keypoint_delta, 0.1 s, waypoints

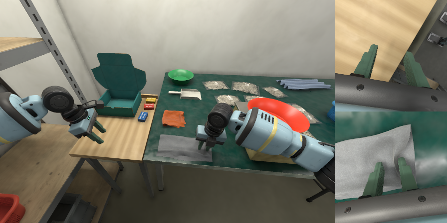R 167 503 307, -8 100 0, 98 8 -17, 25. L -281 422 315, 27 96 6, 18 1 -98, 46. Base. Head 5 42. Camera 518, 0 67 74, 100 0 0

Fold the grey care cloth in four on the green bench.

R508502499491498501499500499 L501500500498500500499500500 B500500500 E497500
